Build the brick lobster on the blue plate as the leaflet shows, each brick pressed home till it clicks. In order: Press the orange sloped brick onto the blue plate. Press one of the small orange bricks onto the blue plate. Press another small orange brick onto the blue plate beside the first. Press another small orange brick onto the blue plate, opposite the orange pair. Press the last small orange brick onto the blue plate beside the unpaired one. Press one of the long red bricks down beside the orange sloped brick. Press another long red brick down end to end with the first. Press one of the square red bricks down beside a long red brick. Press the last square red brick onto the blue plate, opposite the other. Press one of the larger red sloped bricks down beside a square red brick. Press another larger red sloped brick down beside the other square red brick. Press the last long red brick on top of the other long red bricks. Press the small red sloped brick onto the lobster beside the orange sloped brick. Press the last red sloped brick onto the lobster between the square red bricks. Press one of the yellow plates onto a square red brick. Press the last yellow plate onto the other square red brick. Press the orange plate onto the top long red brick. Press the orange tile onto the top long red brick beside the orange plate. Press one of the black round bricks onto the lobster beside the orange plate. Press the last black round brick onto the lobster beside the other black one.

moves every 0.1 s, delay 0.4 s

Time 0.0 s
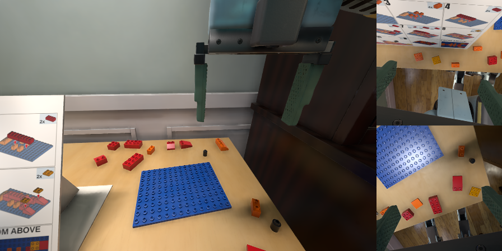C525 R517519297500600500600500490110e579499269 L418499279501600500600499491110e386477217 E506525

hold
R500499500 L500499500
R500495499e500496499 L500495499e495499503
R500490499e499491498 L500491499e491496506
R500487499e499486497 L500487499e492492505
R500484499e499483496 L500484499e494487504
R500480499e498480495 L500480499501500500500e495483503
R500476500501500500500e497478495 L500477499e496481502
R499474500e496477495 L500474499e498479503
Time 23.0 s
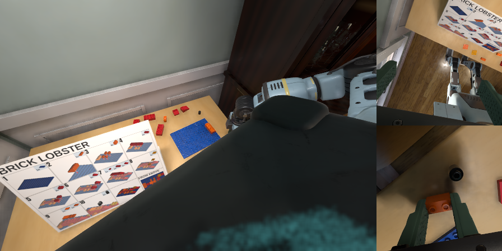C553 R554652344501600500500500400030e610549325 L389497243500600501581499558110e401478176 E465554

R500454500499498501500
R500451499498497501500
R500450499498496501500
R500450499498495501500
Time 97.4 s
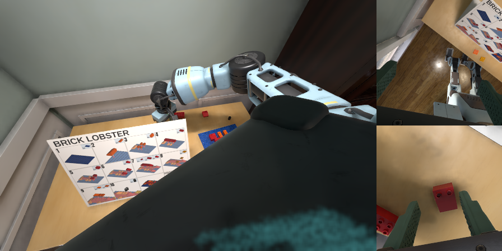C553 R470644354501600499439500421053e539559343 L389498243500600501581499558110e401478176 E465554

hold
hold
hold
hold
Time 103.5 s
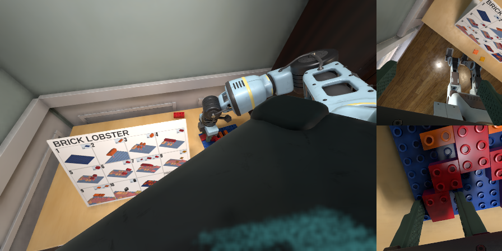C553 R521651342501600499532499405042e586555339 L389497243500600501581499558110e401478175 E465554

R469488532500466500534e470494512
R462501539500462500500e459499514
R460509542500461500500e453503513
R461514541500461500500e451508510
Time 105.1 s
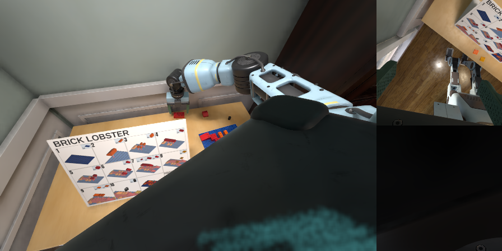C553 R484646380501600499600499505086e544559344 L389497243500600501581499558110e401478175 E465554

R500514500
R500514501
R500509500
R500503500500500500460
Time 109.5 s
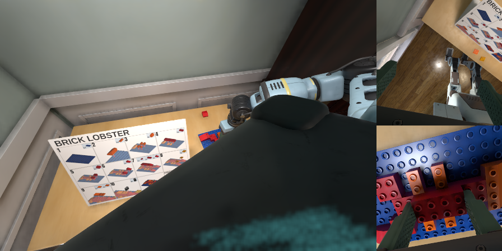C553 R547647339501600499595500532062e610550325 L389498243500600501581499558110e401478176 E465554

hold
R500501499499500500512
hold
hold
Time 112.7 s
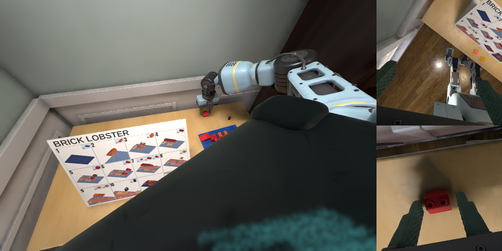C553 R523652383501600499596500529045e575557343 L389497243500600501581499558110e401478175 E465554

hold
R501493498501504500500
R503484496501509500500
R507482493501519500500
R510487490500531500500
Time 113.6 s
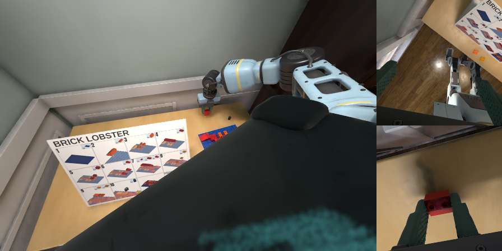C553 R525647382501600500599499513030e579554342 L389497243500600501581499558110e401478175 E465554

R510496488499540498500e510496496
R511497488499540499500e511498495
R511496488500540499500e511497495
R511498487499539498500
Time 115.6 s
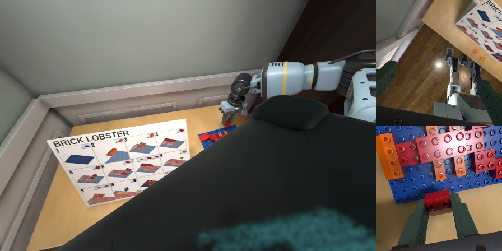C553 R548638354492599488403490479030e611548324 L389497243500600501581499558110e401478175 E465554

R509497490499540502500
R509496490499539502500
R510496489499539502500
R512497488500539502500e516497477
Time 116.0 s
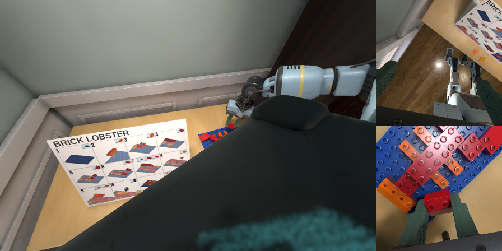C553 R551636350485599492406488531030e617546318 L389497243500600501581499558110e401478175 E465554

R512502489500532502500e513500481
R509509490500520501500
R505509494500510500500
R503507497
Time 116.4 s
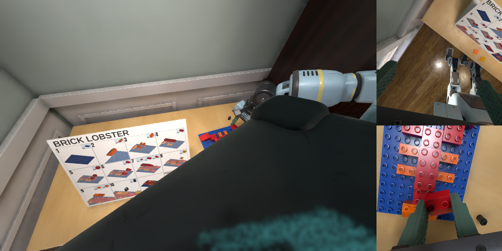C553 R555635345480598502439486578030e624544309 L389497243500600501581499558110e401478175 E465554

hold
R500500500500500500500
hold
hold
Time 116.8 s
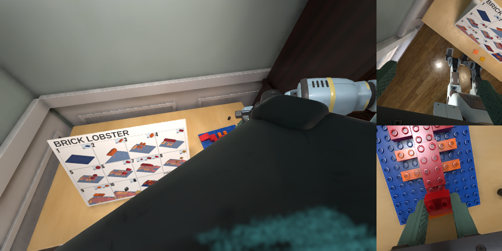C553 R559638341481598509469485594030e627544304 L389498243500600501581499558110e401478176 E465554

R500507500
R499518499
R499519499500501501500
R500513500
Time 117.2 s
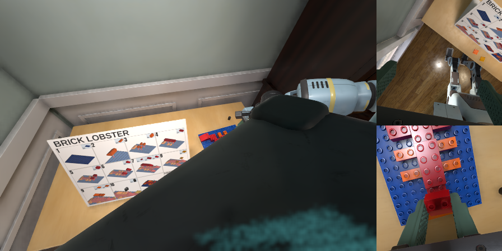C553 R559638341481598509470485594030e627544304 L389498243500600501581499558110e401478176 E465554

R499505500
R497501499
R496500500
R497500503500499499500
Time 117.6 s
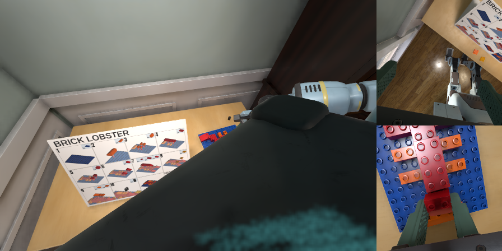C553 R559644341480598509471485594030e625545307 L389498243500600501581499558110e401478175 E465554

R498501504498499496500
R498503503496499491500
R498508501494500488500
R499514501493500487500
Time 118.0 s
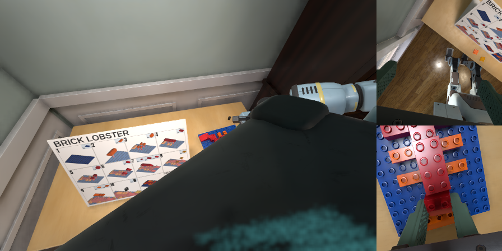C553 R558645341480598509471485594030e625545308 L389498243500600501581499558110e401478176 E465554

R499514500495500491500
R500513500
R501508500
R501503500
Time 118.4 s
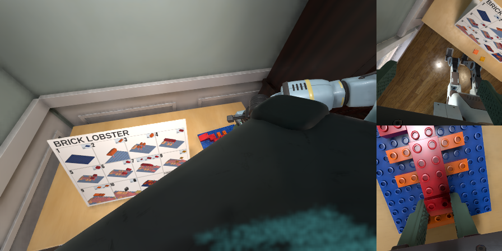C553 R557646342492600503468494595030e620547315 L389498243500600501581499558110e401478176 E465554

R501501500
hold
hold
hold
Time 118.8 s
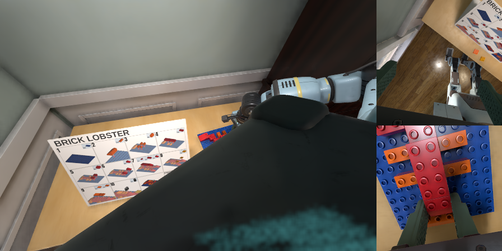C553 R557646342500600499468501595030e616548320 L389498243500600501581499558110e401478176 E465554

R500501500500500500512
hold
hold
hold
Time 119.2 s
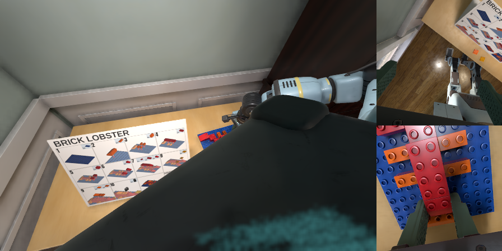C553 R557646342500600499468501595030e616548319 L389498243500600501581499558110e401478176 E465554

hold
R500492500
R501482499500500500511
R501469498499494501500
R502459495499486502500
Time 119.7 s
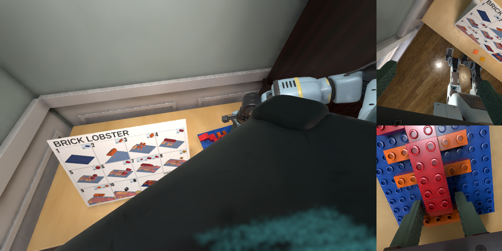C553 R557647342500600499468501595042e616548319 L389498243500600501581499558110e401478175 E465554

R509467483498478504500
R518486468497473505500e525495463
R524503460497470504500e522496462
R524513458496470504500e516494468
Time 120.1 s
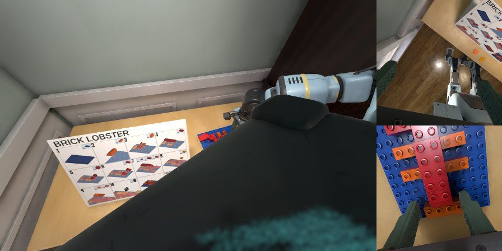C553 R558639341500600499465501594053e619546315 L389498243500600501581499558110e401478175 E465554

R524519457495470504500e512492473
R524520458495470503500e510492477
R525519459495470503500e507492481
R526519458495471502500e504490487
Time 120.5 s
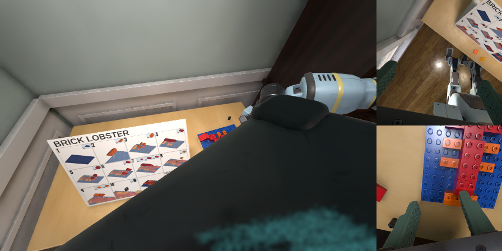C553 R564631330494600494433501574053e629544301 L389498243500600501581499558110e401478176 E465554

R520518467496479501500e501494495
R512517480498490500500e499499502
R506512491499497500500e499502503
R502505497499499500500
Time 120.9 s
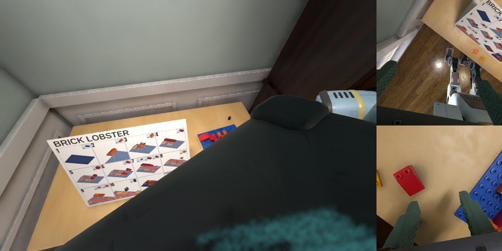C553 R575639311494598484407500537053e633540290 L389497243500600501581499558110e401478175 E465554

R500501500
hold
R500500500500500500492
R499503500
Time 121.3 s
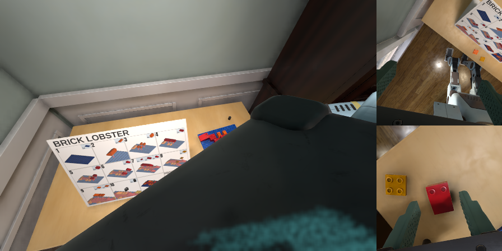C553 R581646301497598479402500518053e634538290 L389497243500600501581499558110e401478175 E465554

R499508499
R499512499e494501516
R499512499e493501517
R499509500
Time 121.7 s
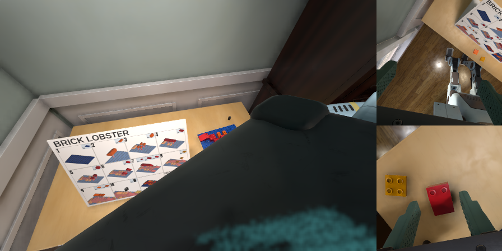C553 R581646301497598478401500517048e633539290 L389498243500600501581499558110e401478176 E465554

R500504501500500500460
R500501500500500500460
R500500500500500500463
hold
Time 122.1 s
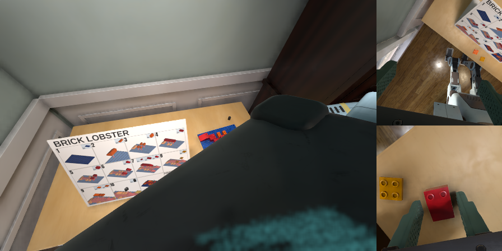C553 R581650300497598478401500517045e631539296 L389498243500600501581499558110e401478175 E465554

hold
R499493500500499500500
R498483501500497500500
R491479505500487501500
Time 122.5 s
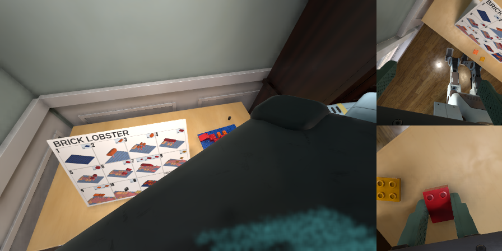C553 R581651301497598478401500517030e631540297 L389497243500600501581499558110e401478176 E465554

R482480512499476502500
R476485516498469502500
R474490517497467502500
R474493517497467502500
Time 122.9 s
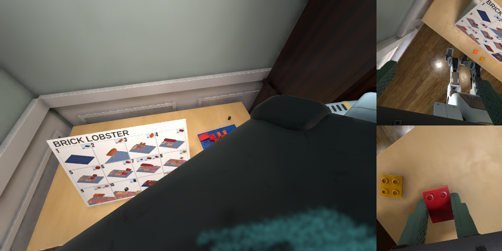C553 R580647301497598478401500513030e632538294 L389498243500600501581499558110e401478175 E465554

R474493518497467501500
R474493518497467501500
R474493518497467501500
R475493518497467500500
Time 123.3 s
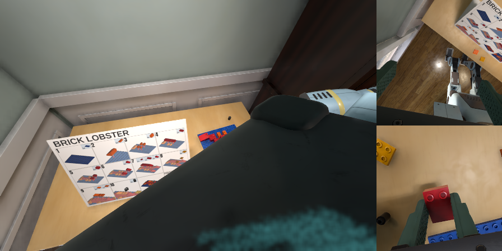C553 R569641308505597475406496467030e628541303 L389498243500600501581499558110e401478175 E465554

R475493518497467500500e470509530
R474493518497466499500
R475493519497467499500
R475493519497467498500
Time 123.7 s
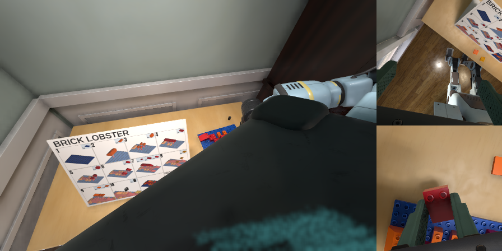C553 R558638316515596476433492426030e618547317 L389498243500600501581499558110e401478175 E465554

R475493519497467498500
R473494520498467498500
R472496521498468498500
R477504517499476498500
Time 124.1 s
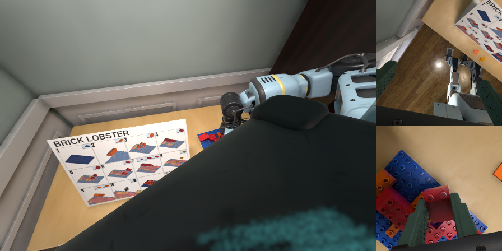C553 R547635324528594482477488403030e604551329 L389498243500600501581499558110e401478175 E465554

R487514510499488499500e478505508
R495514504500495500500
hold
R500501500500500500500
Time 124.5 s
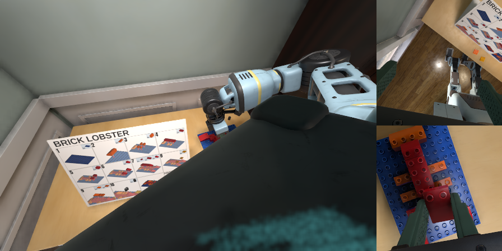C553 R535633333536593494524484404030e589554338 L389498243500600501581499558110e401478176 E465554

hold
hold
R500507500
R500517500500500499500
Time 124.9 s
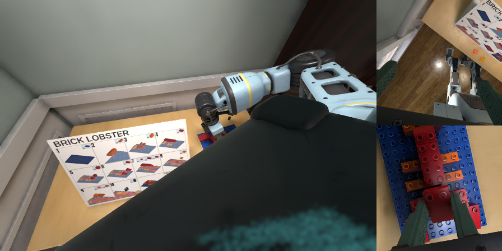C553 R533637335537593497531484406030e583555340 L389498243500600501581499558110e401478176 E465554

R500519500
R500514500
R501507501
R504502501
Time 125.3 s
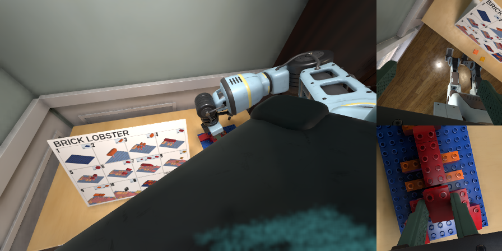C553 R533639335538592496531483406030e583556340 L389498243500600501581499558110e401478176 E465554

R505501500
R504501497
R503502496501500503500
R503504497504500508500
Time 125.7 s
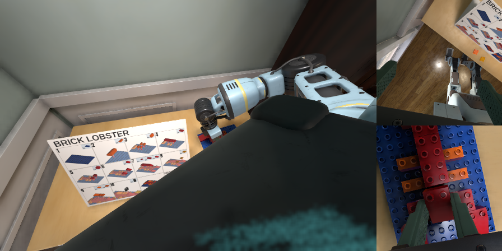C553 R533644335538592496531483406030e581559341 L389498243500600501581499558110e401478176 E465554

R502508499506500512500
R502513499507500512500
R501514499504500508500
R501513499500500503500
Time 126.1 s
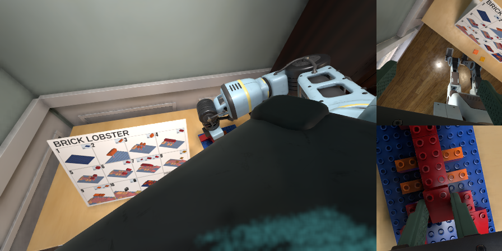C553 R535645334535594498532486406030e583558340 L389498243500600501581499558110e401478175 E465554

R501509499499500501500
R501503499
R501501499
hold
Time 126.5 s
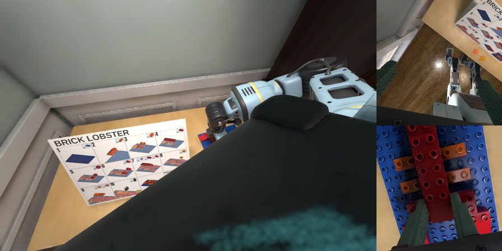C553 R535646335521597506533499406030e591558337 L389498243500600501581499558110e401478176 E465554

hold
R500501500
R500501500499500500512
hold
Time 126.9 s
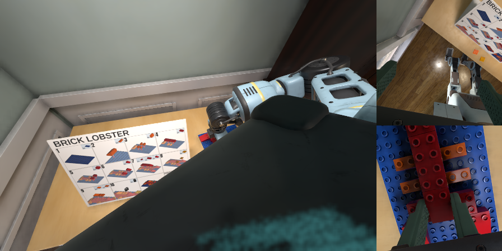C553 R535646333521598506533499406030e592557336 L389498243500600501581499558110e401478175 E465554

hold
hold
hold
R500492500
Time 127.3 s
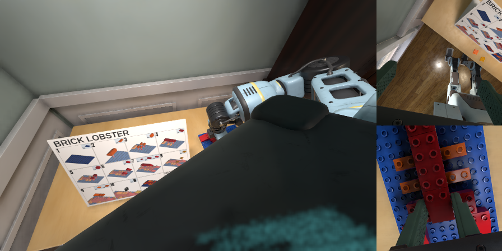C553 R535646334521598506533499406040e592557336 L389498243500600501581499558110e401478176 E465554

R501482500500501500511
R508474497500509501500
R518470492500520502500
R527478488500528503500
R531494485500533503500
